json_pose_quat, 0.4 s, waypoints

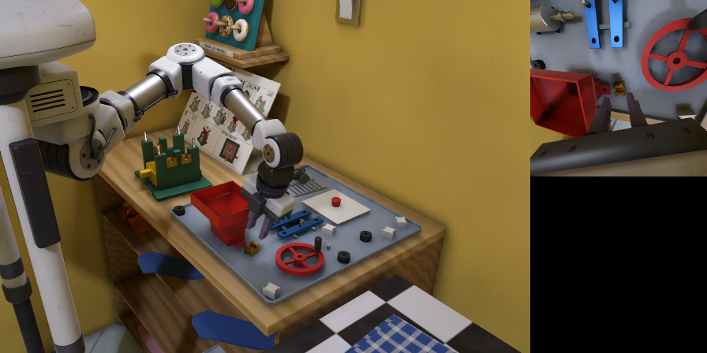R 553 -185 79, -3 30 -95, 9 -95 -30, 28. Base. Camera -77 -887 693, 61 65 -46, 73 -68 1
{"arm": {"position": [0.553, -0.185, 0.079], "rotation": [0.154, -0.987, -0.049, 0.008], "gripper": 0.028}, "base": [0.000, 0.000, 0.000]}

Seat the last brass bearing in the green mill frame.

{"arm": {"position": [0.551, -0.171, 0.035]}}
